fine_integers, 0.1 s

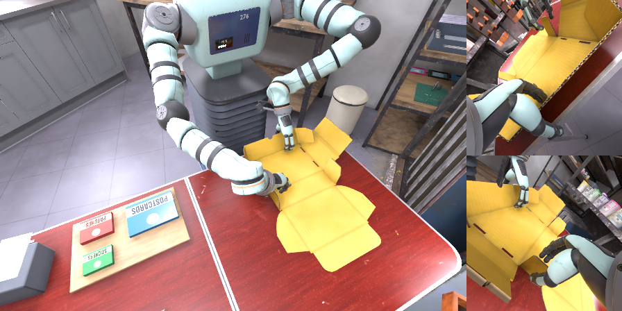R 586 -96 59, -9 4 -100, 0 100 4, 32, tips 13 16 105, 18 61 105, 3 61 105. L 388 68 17, -8 0 -100, -100 4 8, 58, tips 13 -3 104, 17 -73 105, 3 -74 105. Base. Camera 875 -333 636, -62 24 -75, 41 91 -5
58633,-9641,5889,-46,-30549,-606,3229,1273,1643,10474,1775,6131,10518,341,6132,10504,38793,6824,1750,21400,-22217,-890,5786,1265,-306,10423,1738,-7311,10545,332,-7395,10492,0,0,0

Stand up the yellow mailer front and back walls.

58705,-9639,5906,-49,-30537,-593,3233,1254,1618,10495,1732,6181,10522,343,6181,10447,38654,6970,986,21325,-22095,-1211,6106,1257,-298,10419,1742,-7718,10534,328,-7703,10597,1,10,1
